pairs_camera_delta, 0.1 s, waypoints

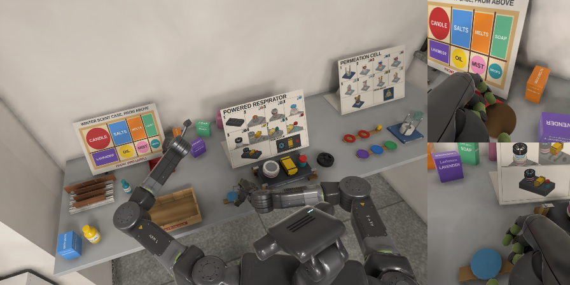R 99 230 1149, -45 52 73, 21 -73 65, 33, tips 15 14 109, 15 80 110, 6 43 74, -10 40 66, -22 39 60. L -159 21 1206, 29 24 93, 90 27 -35, 29, tips 17 -17 107, 16 -77 108, 6 -45 65, -10 -42 59, -22 -41 53. Base. Camera 1053, -8 -67 -74

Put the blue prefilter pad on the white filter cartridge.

R: position x=-12 y=+5 z=+15 rotation rx=+0.2 ry=+0.3 rz=+0.2 grip=-1 thumb thumb_x=+0 thumb_y=+0 thumb_z=+0 middle middle_x=+0 middle_y=+0 middle_z=+0 ring ring_x=+0 ring_y=+0 ring_z=+0 little little_x=+1 little_y=+0 little_z=+0 | L: position x=-1 y=+0 z=+0 rotation rx=+0.2 ry=+0.2 rz=+0.7 grip=-15 thumb thumb_x=-1 thumb_y=-5 thumb_z=-2 index index_x=+1 index_y=+5 index_z=-1 middle middle_x=+0 middle_y=+0 middle_z=+0 ring ring_x=+0 ring_y=+0 ring_z=+0 little little_x=+1 little_y=+1 little_z=+1 | base forward=+0 left=+0 turn_left=+0.0
